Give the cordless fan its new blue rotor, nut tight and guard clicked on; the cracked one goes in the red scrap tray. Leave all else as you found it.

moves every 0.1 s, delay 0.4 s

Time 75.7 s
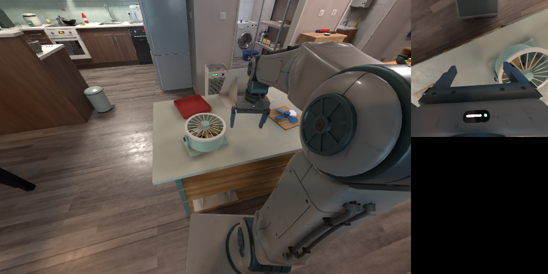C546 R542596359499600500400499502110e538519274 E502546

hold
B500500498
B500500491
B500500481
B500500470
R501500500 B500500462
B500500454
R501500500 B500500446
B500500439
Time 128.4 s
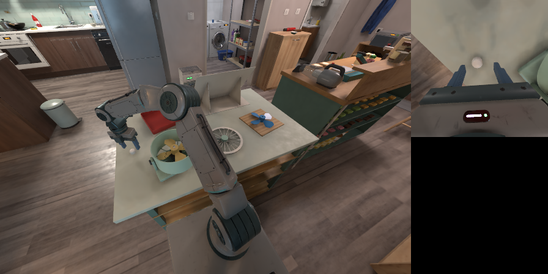C546 R403637364500600501599500486066e481551336 E478546

R524472496502538504500
R524472495501538505500
R528477495501538506500
R532484495501538506500
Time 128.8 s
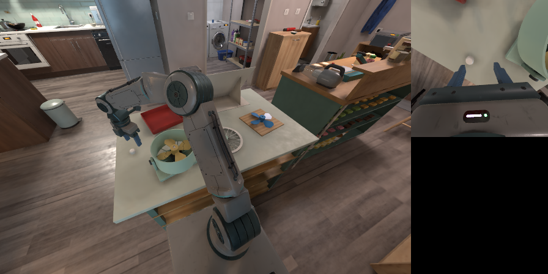C546 R412624362496600504587505450066e491539326 E478546

R534491493500538507500
R535496493499538508500
R537498493499538508500
R537499493499538508500
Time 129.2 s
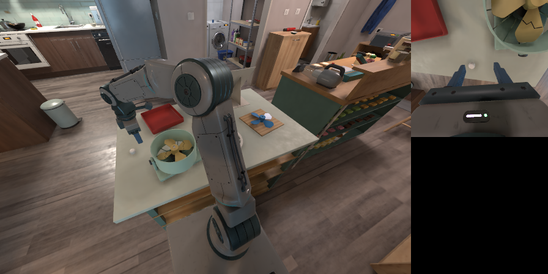C546 R423613360493599509546512412066e499528313 E478546

R536499492499537508500
R536499493498537509500
R535499493498535509500
R534499493498531508500
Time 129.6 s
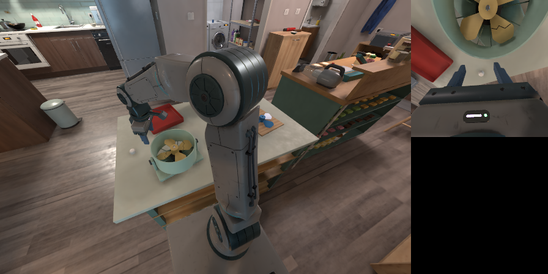C546 R437610357488598514491513401066e508522298 E478546

R528499494498524506500
R521499496498516504500
R513500498499508502500
R506500499
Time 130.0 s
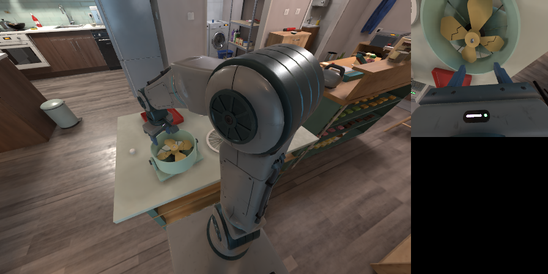C546 R453610354485597519440507421066e515519283 E478546

hold
hold
R500512500
R500524500
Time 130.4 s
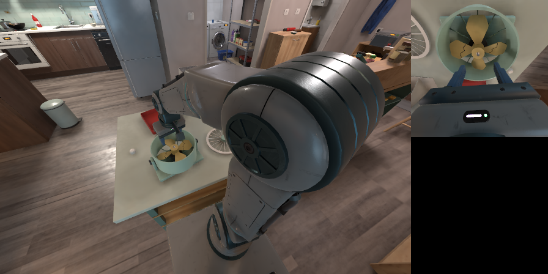C546 R462610353484596522421500439066e518518274 E478546

R500531500
R500530500
R500524500
R500517500
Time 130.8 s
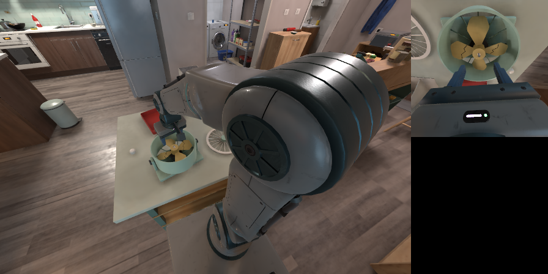C546 R462612352484596522421500439066e518518275 E478546

R500509499
hold
hold
hold
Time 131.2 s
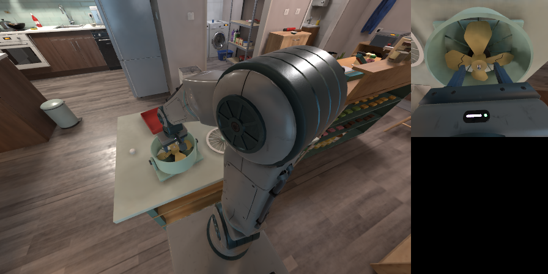C546 R462624352484596521421500439066e516519281 E478546

R500499500500500501460
R500499500500500501460
R500500500500500500460
R500500500500500499490
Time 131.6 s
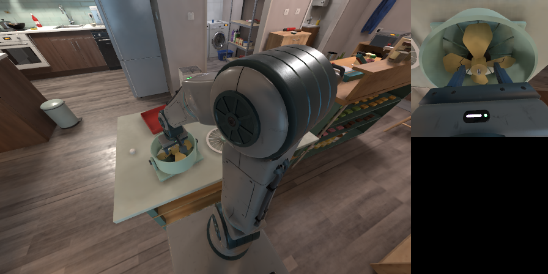C546 R462626352484596522421500439066e515519283 E478546

R500495500500500500490
R500485500500500500490
R500476500
R500472500
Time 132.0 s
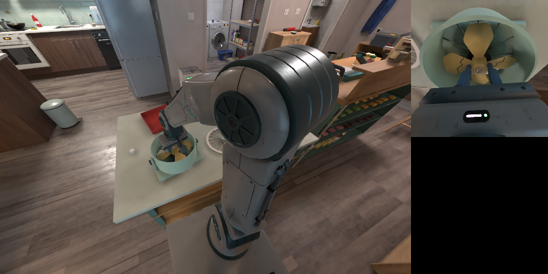C546 R462626352483596522421500439037e516519283 E478546

R500470501
R499466504
R495470513500501500500
R489479525
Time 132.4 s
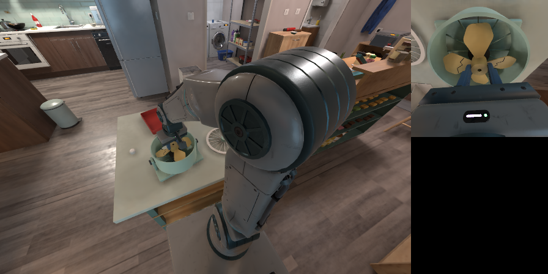C546 R462619352484596522421500439037e517519279 E478546

R484490538500501500500
R480497546500502500500
R478500550500502500500
R477500551501502500500
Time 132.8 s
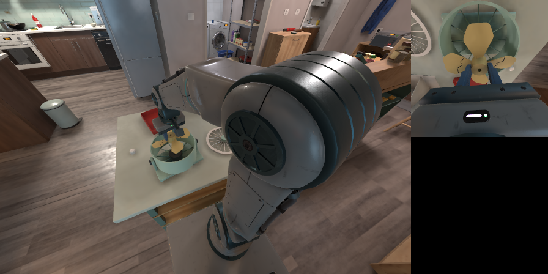C546 R461606356484596522420500439037e518518276 E478546

R477500551501502500500
R477501550501502501500e486518550
R478504550501502501500
R479508550501502500500
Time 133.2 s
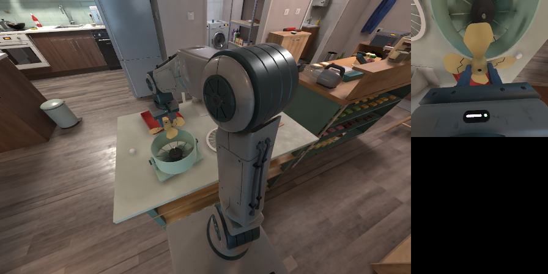C546 R452604375485597521419500441037e513520294 E478546

R478514548501502500500
R478521546500502500500
R480526545500502500500
R480528544501502500500
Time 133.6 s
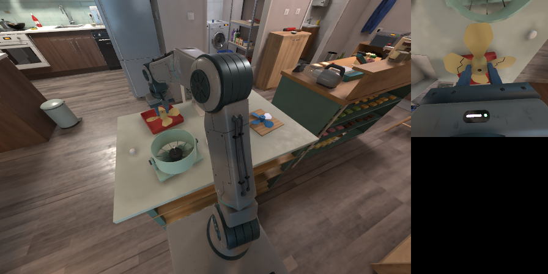C546 R443605396485596522417500444037e506528314 E478546

R480527543501502501500
R480526543501502501500
R483524539
R486520531501501500500
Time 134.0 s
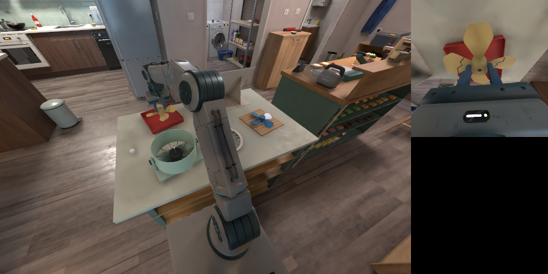C546 R434615416486597522416500446037e497541333 E478546

R491511519
R496505508
R499500502
R500499500
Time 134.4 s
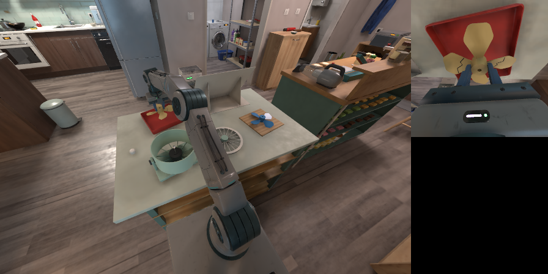C546 R427625433486597522415500448037e486561347 E478546

hold
R500507498
R500517495
R500526494
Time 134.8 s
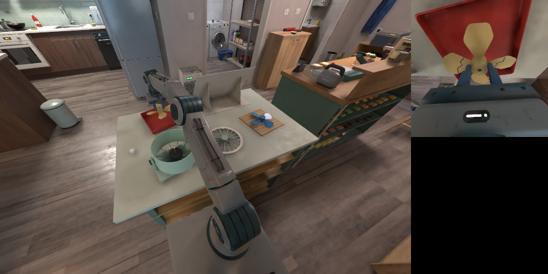C546 R425627437486596523414500448037e483569351 E478546

R500528496
R500525499
R500519500
R500511500
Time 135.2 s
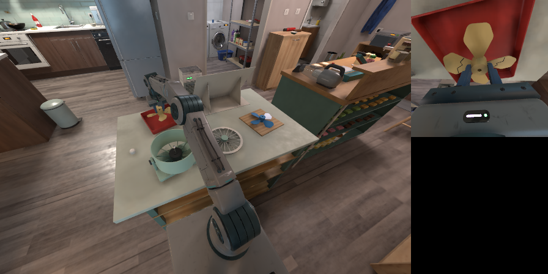C546 R424632435486596523414500448037e483568351 E478546

hold
hold
R500502500
R500501500
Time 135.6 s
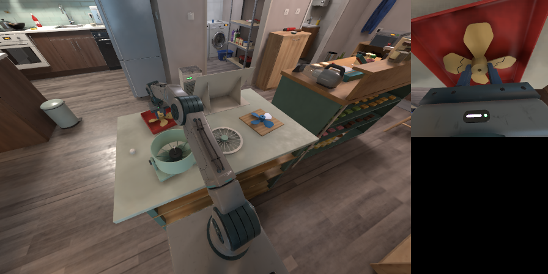C546 R424641435486596523414500449037e483569351 E478546

hold
hold
R500501500500500500529
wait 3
R502493499
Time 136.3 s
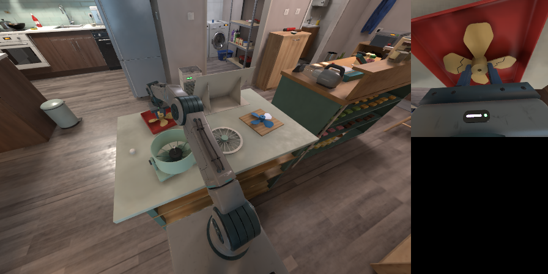C546 R424641435486596523414500449037e483569351 E478546

R505483497
R515478493
R528482487
R539489482499501500500
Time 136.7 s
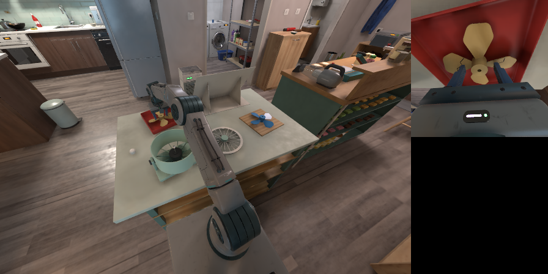C546 R424641435486596523414500449066e483569351 E478546

R546494478499502500500
R549497476498503500500
R551498475497504500500
R551498476497505500500
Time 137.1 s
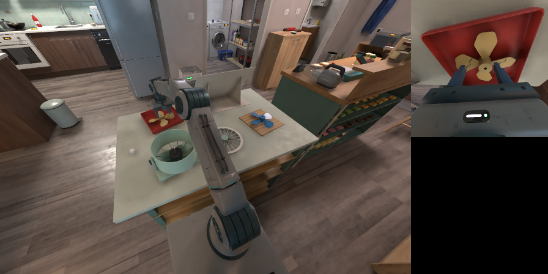C546 R433634431486596523414500449066e488560348 E478546

R550498476496506500500
R550498475496507499500
R550498475496507499500e525481479
R550498475496507499500
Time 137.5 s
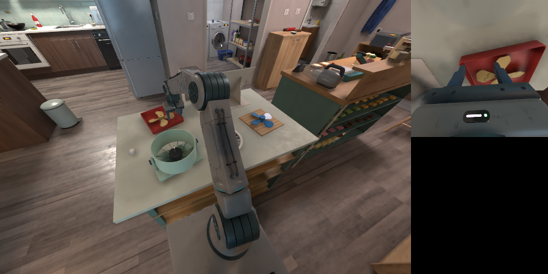C546 R453633421487597522412498453066e502545340 E478546

R551498475496507500500
R550498475496507500500
R550498476496507499500
R551498479496507499500
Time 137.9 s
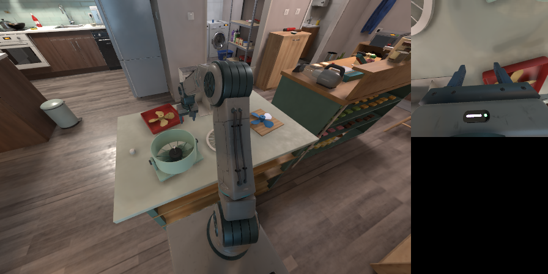C546 R474632410489598518407497462066e512536330 E478546

R553498483497507499500
R554498493497507499500
R553499506496507499500
R552499516496507499500
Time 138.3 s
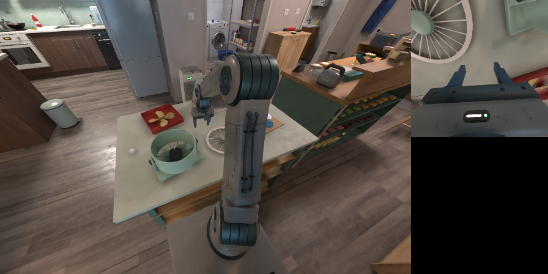C546 R496632400491599514404496472066e521529320 E478546

R552499520497508499500
R552498521497508499500
R552499521497507499500
R552499521497507498500
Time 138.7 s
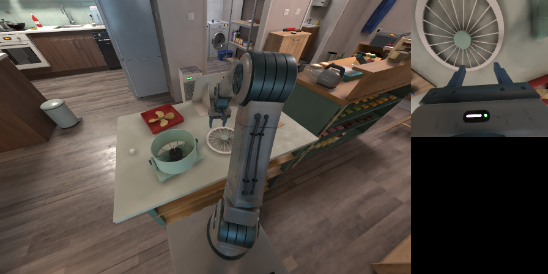C546 R518631399493599510402495483066e527528317 E478546

R551498520498507498500
R551498520498507498500
R552498520497507498500
R551499521497507499500
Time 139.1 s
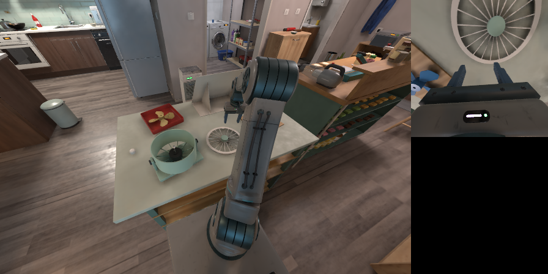C546 R540630408495600506400496493066e534533325 E478546

R551499521498507499500
R551498520499506499500e525529521
R550498520499504498500e526533522
R545499518499503499500
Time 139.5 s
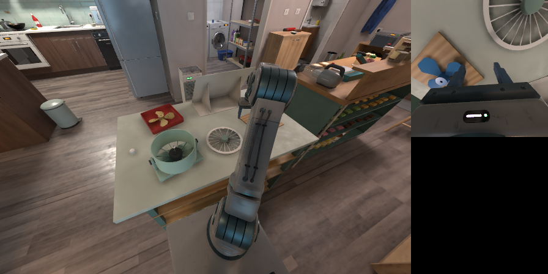C546 R561629417498600503400498504066e541540334 E478546

R535500515
R522499510500501499500
R510499504
hold
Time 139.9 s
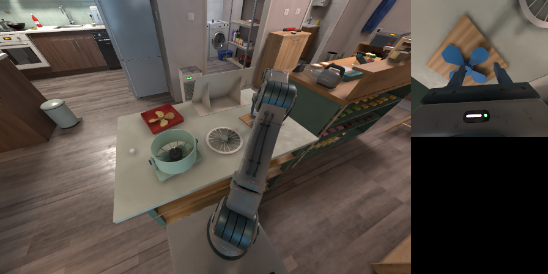C546 R583628426499600500401499511066e551553343 E478546

R500500500
hold
R501505502
R503513504
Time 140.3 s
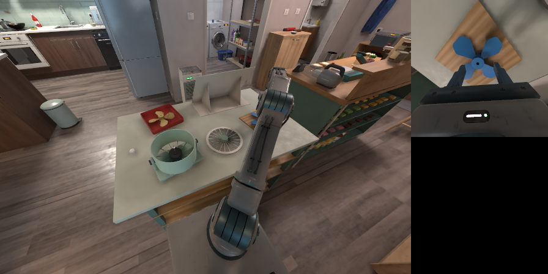C546 R591628429500600500401500513066e556563349 E478546

R504521505
R503524503
R502521501
R501516501
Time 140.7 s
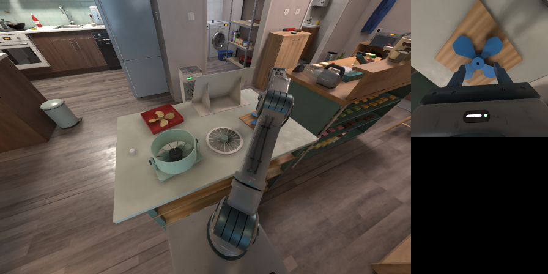C546 R591630430500600500401500513066e556563349 E478546

R500511501
hold
hold
hold
